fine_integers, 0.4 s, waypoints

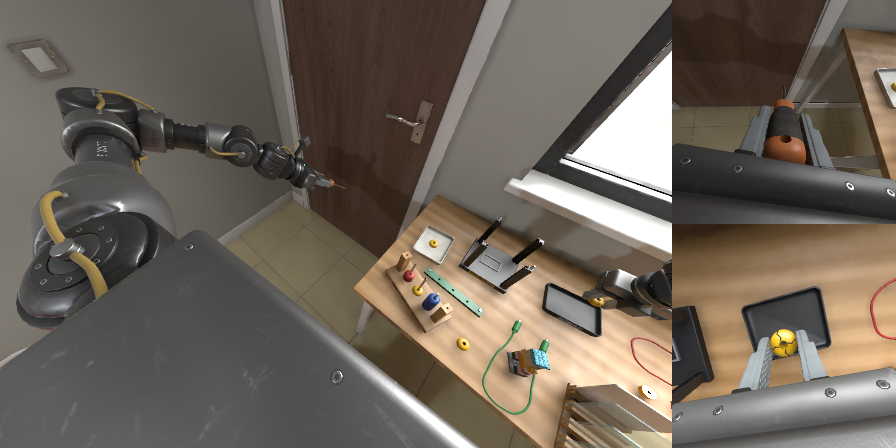R 663 -375 96, 26 -1 -96, -3 -100 0, 29. L 553 415 166, 70 -25 -67, -34 -94 0, 32. Base. Camera 111 44 660, 50 36 -79, 59 -81 0
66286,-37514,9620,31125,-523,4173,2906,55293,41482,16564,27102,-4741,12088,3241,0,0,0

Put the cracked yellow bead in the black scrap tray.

66220,-37567,9003,31125,-522,4173,2445,55309,41490,15942,27095,-4738,12104,0,5,0,1
